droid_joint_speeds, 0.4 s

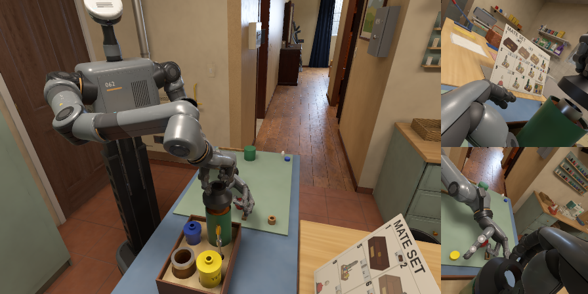R joints 74 26 -46 53 96 -80 -55, 682 -23 255, -1 1 -100, 0 100 1, 43, tips 17 17 124, 26 76 125, 6 76 125, -14 43 56. L joints 10 13 -21 91 35 -22 58, 655 54 118, 32 -88 -34, -94 -34 0, 96, tips 17 13 122, 29 -106 123, 6 -107 125, -13 -41 67. Torso joints 801. Base. Camera 1106 -380 663, -66 59 -46, 68 73 -4

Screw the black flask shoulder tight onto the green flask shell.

[-0.07, 0.00, -0.01, 0.02, -0.03, 0.07, -0.04, 0.70, 0.000, 0.000, 0.000, 0.000, 0.000, 0.000, 0.000, 0.000, 0.000, 0.000, 0.000, 0.000, 0.15, -0.18, -0.08, -0.24, -0.28, 0.07, 0.19, 0.05, 0.000, -0.012, 0.002, 0.000, 0.015, 0.002, 0.000, 0.017, 0.000, 0.000, 0.000, 0.000, 0.001, 0.000, 0.000, 0.000]
